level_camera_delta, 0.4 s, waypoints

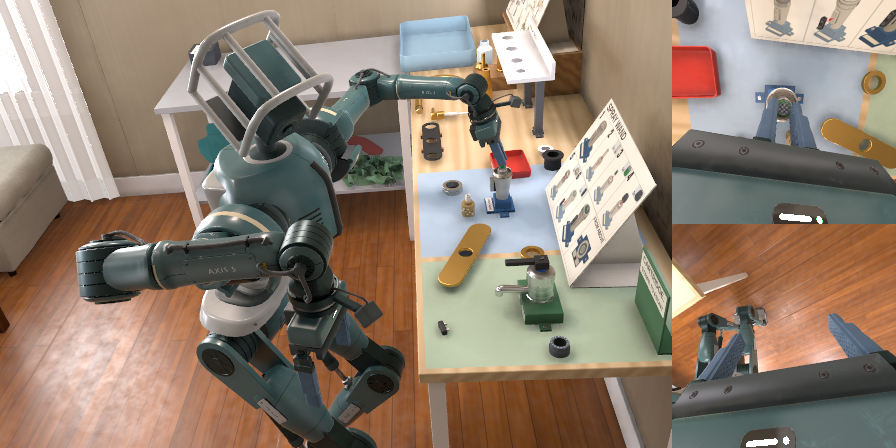R -104 696 678, 0 100 0, -34 0 -94, 110. L 317 876 1530, 33 94 -8, -26 0 -97, 17. Base. Camera 1023, -7 55 83, 99 13 0

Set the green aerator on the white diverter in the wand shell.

L499504499500500500491 B500500500
